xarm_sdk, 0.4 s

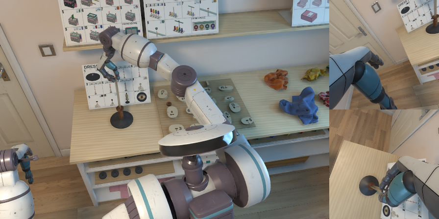R 885 102 1155, -25 -39 -89, 48 75 -46, 11, tips 21 40 154, 30 71 155, 6 71 154. L 503 597 1106, 0 0 -100, -100 0 0, 119, tips 22 14 152, 30 -130 154, 6 -130 154. Base. Camera -305 301 2150, 63 -27 -73, -38 -92 1
right.set_servo_cartesian([885.3, 102.3, 1154.9, -152.5, -0.1, 147.5])
right.set_gripper_position(77)
right.move_thumb(20.6, 40.2, 153.5)
right.move_index(30.0, 71.2, 155.5)
right.move_middle(5.9, 71.4, 154.4)
left.set_servo_cartesian([503.0, 596.7, 1105.6, -179.9, -0.2, -90.1])
left.set_gripper_position(850)
left.move_thumb(21.5, 13.7, 151.9)
left.move_index(29.9, -129.7, 153.6)
left.move_middle(5.8, -130.2, 154.5)
base.move(0.0, 0.0, 0.0)

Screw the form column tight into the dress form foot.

right.set_servo_cartesian([884.5, 97.8, 1155.3, -152.5, 0.2, 101.9])
right.set_gripper_position(43)
right.move_thumb(21.6, 42.5, 153.2)
right.move_index(30.1, 68.6, 154.6)
right.move_middle(5.9, 68.4, 153.5)
left.set_servo_cartesian([502.9, 596.8, 1105.8, -179.9, -0.1, -90.1])
